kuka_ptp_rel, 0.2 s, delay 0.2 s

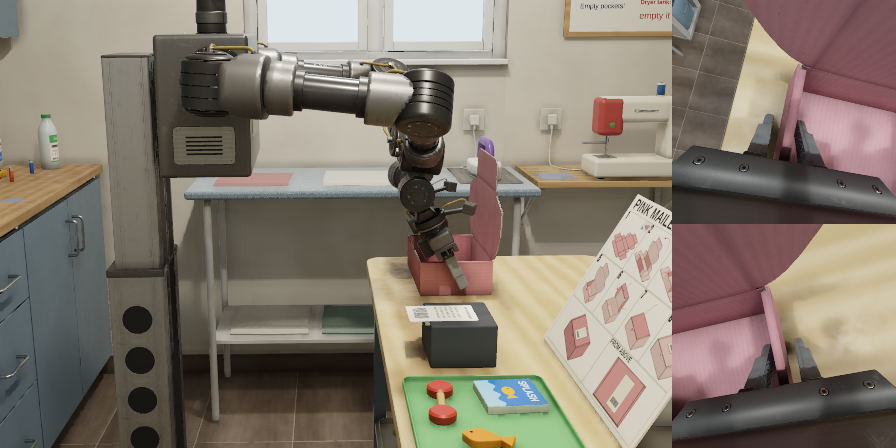R joints 87 11 -120 99 -61 -35 -2, 555 -115 875, 45 -4 -89, -2 -100 4, 30. L joints 87 13 -120 99 -56 -35 -8, 563 114 871, 46 -1 -89, -2 -100 0, 30. Torso joints 805. Base. Camera 227 -1747 1385, 4 97 -23, 100 -4 -1

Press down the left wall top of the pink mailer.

R: PTP_REL {A1 -0.01, A2 -0.02, A3 0.01, A4 0.04, A5 -0.04, A6 -0.04, A7 0.07}
L: PTP_REL {A1 0.01, A2 -0.03, A3 0.01, A4 0.03, A5 -0.05, A6 -0.03, A7 0.07}
